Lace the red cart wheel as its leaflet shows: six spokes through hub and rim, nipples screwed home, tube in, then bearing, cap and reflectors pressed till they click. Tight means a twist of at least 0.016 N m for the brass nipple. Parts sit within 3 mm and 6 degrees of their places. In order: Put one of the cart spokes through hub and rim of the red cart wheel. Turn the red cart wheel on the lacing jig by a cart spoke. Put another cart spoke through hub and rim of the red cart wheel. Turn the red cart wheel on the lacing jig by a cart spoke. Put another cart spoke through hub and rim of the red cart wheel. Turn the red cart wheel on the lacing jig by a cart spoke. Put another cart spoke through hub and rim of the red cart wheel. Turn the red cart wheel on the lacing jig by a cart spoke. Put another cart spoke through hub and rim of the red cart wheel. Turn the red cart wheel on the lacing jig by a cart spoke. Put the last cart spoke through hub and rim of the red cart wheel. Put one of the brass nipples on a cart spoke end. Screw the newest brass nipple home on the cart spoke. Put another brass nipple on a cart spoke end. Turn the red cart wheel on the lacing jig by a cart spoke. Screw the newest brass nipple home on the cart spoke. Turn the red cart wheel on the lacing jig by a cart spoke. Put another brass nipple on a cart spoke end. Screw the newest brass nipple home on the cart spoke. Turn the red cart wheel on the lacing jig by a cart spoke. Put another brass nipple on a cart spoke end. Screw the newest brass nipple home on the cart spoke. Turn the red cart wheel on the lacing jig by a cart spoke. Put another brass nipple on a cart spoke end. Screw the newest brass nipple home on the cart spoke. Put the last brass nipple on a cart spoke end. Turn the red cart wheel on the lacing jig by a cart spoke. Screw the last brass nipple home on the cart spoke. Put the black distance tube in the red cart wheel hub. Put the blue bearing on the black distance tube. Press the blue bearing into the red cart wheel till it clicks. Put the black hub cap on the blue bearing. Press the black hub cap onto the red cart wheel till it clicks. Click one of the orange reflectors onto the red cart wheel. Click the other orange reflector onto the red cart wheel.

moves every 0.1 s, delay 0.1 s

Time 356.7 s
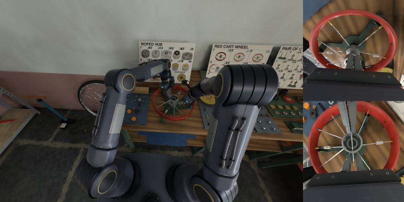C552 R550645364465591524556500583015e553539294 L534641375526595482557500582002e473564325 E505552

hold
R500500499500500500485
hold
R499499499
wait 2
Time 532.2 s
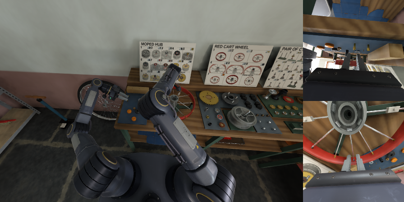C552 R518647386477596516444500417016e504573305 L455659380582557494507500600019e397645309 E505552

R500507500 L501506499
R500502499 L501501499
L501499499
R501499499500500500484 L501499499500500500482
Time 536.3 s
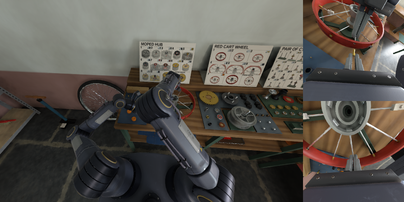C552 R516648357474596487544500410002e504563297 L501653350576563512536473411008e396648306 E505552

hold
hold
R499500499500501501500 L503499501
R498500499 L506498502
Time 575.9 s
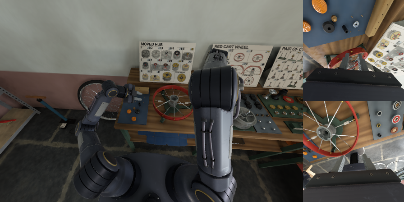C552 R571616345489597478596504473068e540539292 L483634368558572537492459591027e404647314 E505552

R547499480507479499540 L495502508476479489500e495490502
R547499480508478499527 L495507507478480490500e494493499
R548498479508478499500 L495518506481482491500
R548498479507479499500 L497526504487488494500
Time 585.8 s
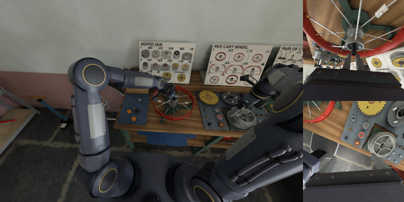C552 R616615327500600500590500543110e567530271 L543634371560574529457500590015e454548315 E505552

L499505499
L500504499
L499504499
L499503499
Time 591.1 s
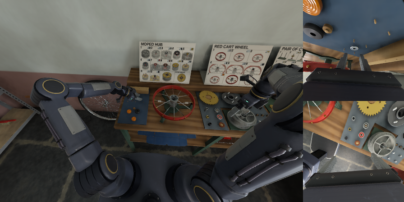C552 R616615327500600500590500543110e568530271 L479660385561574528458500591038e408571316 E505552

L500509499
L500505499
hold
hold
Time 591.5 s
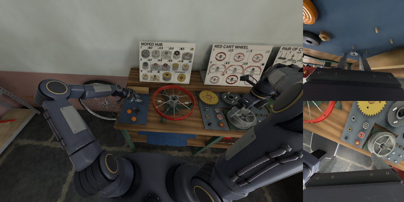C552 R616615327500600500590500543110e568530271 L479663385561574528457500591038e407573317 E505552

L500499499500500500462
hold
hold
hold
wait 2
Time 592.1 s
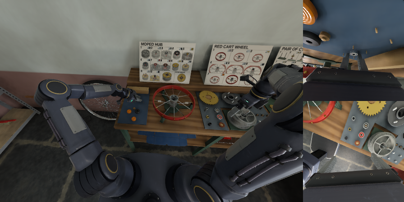C552 R616615327500600500590500543110e568530271 L479663385561574528457500591024e407573317 E505552

hold
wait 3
L501488499
L502475499
L509463497e507478489
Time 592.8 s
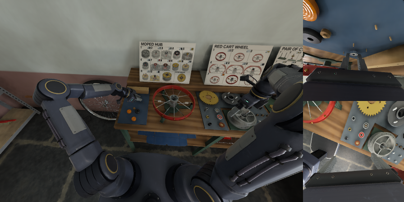C552 R616615327500600500590500543110e568530271 L480656385560574528457500590024e408569315 E505552

L517457495e511475488
L523454494
L526457493
L532462491
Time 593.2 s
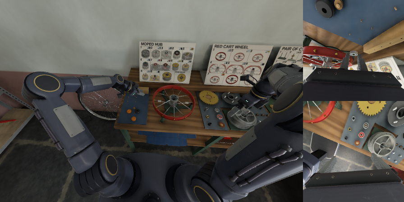C552 R616615327500600500590500543110e567530271 L488639383560575528457500590024e415557310 E505552

L539469490
L545481489
L549491488
L550497487
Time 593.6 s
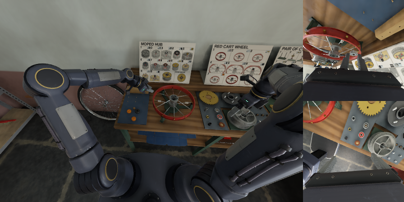C552 R616615327500600500590500543110e567530271 L507630379561575528458500591024e427550310 E505552

L549500487e532496509
L550501487e534497509
L549501488e537497507
L548502488e540497505
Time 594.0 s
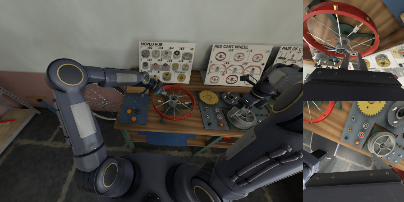C552 R616615327500600500590500543110e567530271 L529631374560575528457500591024e442548313 E505552

L546504488e539499504
L531510492
L512516496
L501511498
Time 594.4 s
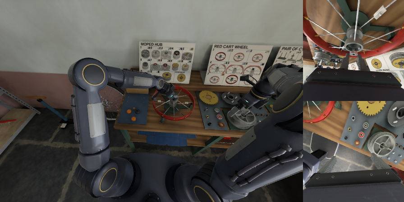C552 R616615327500600500590500543110e567530271 L543636371560575528458500591024e454549316 E505552

L499503499
hold
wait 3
L498499499
hold
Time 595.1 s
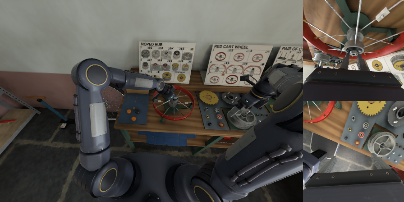C552 R616615327500600500590500543110e567530271 L543637371561574528457500591024e454550316 E505552

hold
hold
L498503499
L496506498
L497506498
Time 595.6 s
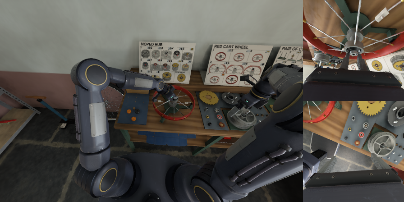C552 R616615327500600500590500543110e567530271 L542638371560574528457500591024e454550317 E505552

L499505499
L499504499
L499503499
L499502499
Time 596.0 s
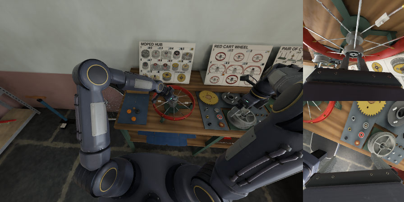C552 R616615327500600500590500543110e567530271 L542641370561574528457500591024e454551317 E505552

L499502499
hold
hold
hold
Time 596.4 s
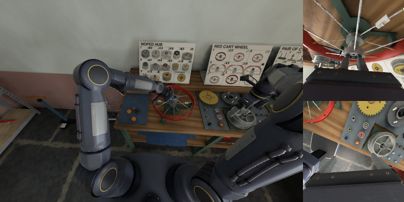C552 R616615327500600500590500543110e567530271 L542641370561574528457500591024e454551318 E505552

L499499500500500500514
L499499500500500500505
hold
hold
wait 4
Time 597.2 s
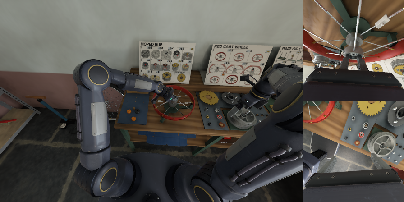C552 R616615327500600500590500543110e567530271 L542641371561575528458500591025e454551318 E505552

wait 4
L499498499
L499496499
L499495499501500500490
L499495499501500500490
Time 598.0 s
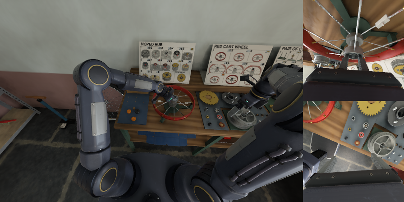C552 R616615327500600500590500543110e567530271 L542641370560575528458500591028e454551317 E505552

L499497499500500500490
hold
L499500499500500500474
hold
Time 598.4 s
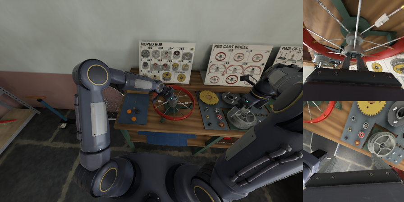C552 R616615327500600500590500543110e567530271 L542640371560575528457500591018e454551317 E505552

hold
L500499499
hold
hold
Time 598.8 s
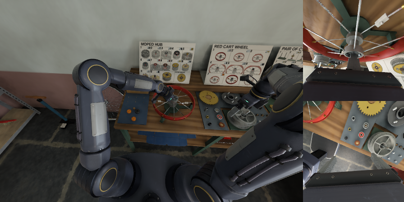C552 R616615327500600500590500543110e567530271 L542640371560575528457500591000e454551317 E505552

L499501499
L499504499
L499505499
L499505499
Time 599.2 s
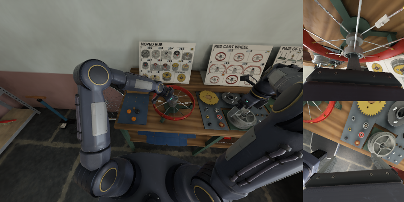C552 R616615327500600500590500543110e567530271 L542642371560575528458500591000e455551318 E505552

L499505499
L499505499
L499506499
L499508499
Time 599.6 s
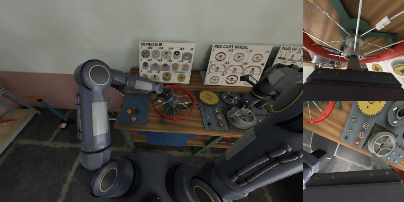C552 R616615327500600500590500543110e567530271 L542643371561574529457500591000e455552319 E505552

hold
hold
L499502499
L499494499
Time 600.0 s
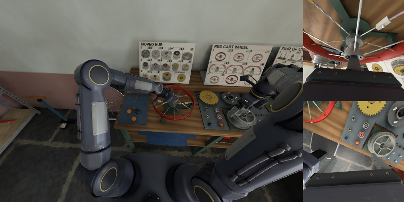C552 R616615327500600500590500543110e567530272 L542642371561574529458500591000e454552319 E505552

L498484499
L494475498501500500540
L480473495500500500540
L465476493500501500540e463490486
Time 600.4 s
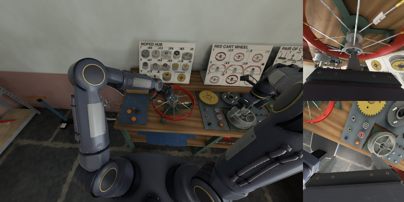C552 R616615327500600500590500543110e567530271 L536633369560574528458500591006e450547313 E505552

L456488492500503500540
L453501491500504500538
L451507490500504500500
L452508489500504500500
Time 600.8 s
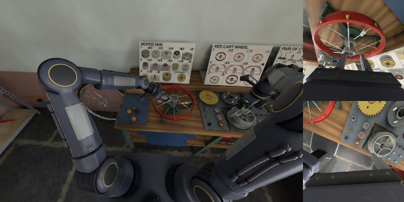C552 R616615327500600500590500543110e567530271 L519632366562574526462500592051e432547308 E505552

L451509490500504500500
L452508490500504499500
L451508490499505500500
L452509490499505500500e465511483
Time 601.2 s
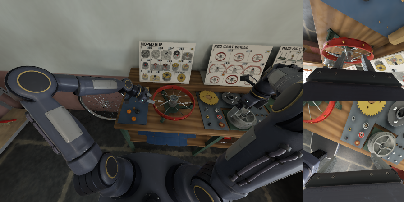C552 R616615327500600500590500543110e567530271 L495636361563574521469500595051e415550302 E505552

L452510490500504500500e467512482
L454513490500504500500e471512483
L465519493500503500500e478514493
L479526495e484517504
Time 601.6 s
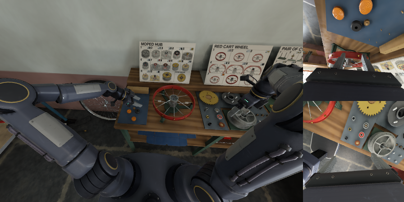C552 R616615327500600500590500543110e568530271 L480642358565574518473500596051e402555295 E505552

L489531497e489519511
L496530498e493519514
L500519499
hold
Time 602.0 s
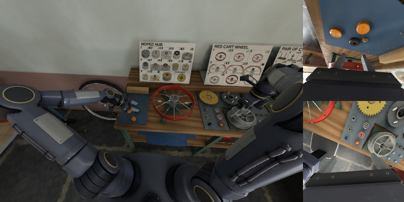C552 R616615327500600500590500543110e568530271 L477654357565574518473500596051e399563300 E505552

hold
hold
L500499500500501500500
hold
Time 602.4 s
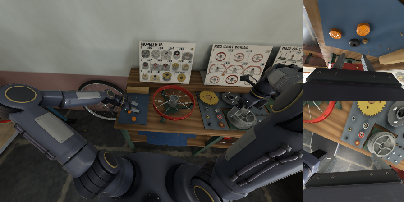C552 R616615327500600500590500543110e568530271 L477654358565574518474500596051e399563300 E505552

L500503499
L500510499
L500514499
L500515500
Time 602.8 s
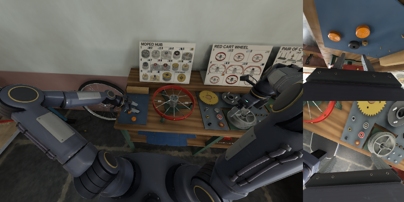C552 R616615327500600500590500543110e568530271 L477658358565574517474500597051e398565302 E505552

L500513500
L500511499
L500507499
L500503499
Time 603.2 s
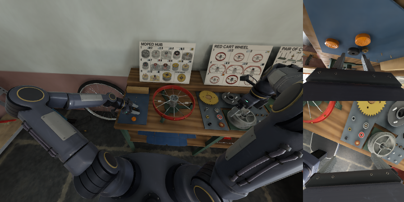C552 R616615327500600500590500543110e568530271 L477663358565574517474500597051e397569304 E505552

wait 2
L500499499500500500460
L500499499500500500460
L500499499500500500460
hold
L500499499500500500460
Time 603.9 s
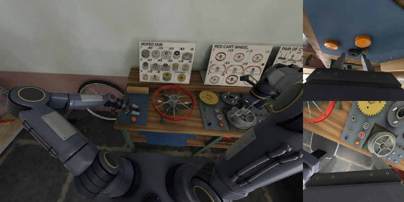C552 R616615327500600500590500543110e568530271 L477663358565574517474500597038e397569304 E505552

L500499499500500500464
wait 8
L501500499
hold
hold
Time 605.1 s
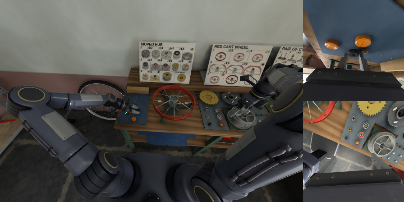C552 R616615327500600500590500543110e568530271 L477663358565574517474500597036e398569304 E505552

hold
L500488499
L502475500
L510463501500499500500
